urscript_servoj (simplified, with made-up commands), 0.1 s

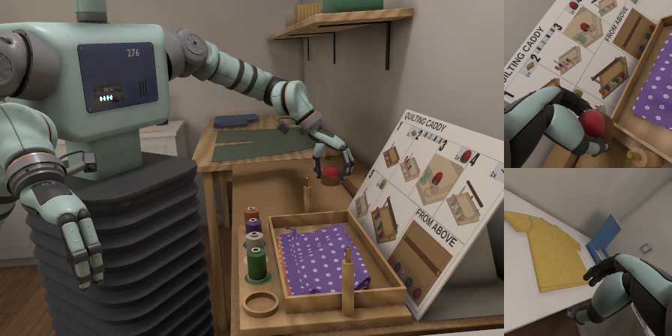R joints 2 22 8 140 42 -109 57, 400 -334 195, 25 -8 -97, 93 -26 26, 45, tips 13 10 105, 18 68 105, 3 68 105. L joints 30 61 -39 125 60 -101 105, 437 271 136, -1 0 -100, -96 -27 0, 41, tips 13 -10 105, 18 -64 105, 3 -64 105. Torso joints 310. Base. Camera 793 -541 424, -56 78 -29, 82 57 -7
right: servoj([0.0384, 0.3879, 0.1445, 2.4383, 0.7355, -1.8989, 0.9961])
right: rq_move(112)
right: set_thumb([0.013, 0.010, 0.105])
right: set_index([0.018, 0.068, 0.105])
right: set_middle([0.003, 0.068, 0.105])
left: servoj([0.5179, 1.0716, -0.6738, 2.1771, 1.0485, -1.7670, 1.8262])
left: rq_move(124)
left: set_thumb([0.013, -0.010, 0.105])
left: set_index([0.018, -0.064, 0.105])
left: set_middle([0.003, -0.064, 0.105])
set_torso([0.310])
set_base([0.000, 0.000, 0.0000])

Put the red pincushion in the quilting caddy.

right: servoj([0.0374, 0.3882, 0.1452, 2.4385, 0.7363, -1.8975, 0.9955])
left: servoj([0.6130, 0.9386, -0.7421, 2.1538, 1.0574, -1.8582, 1.8310])
left: rq_move(171)
left: set_thumb([0.014, -0.026, 0.103])
left: set_index([0.017, -0.053, 0.103])
left: set_middle([0.003, -0.058, 0.104])
set_base([0.000, 0.000, -0.0003])
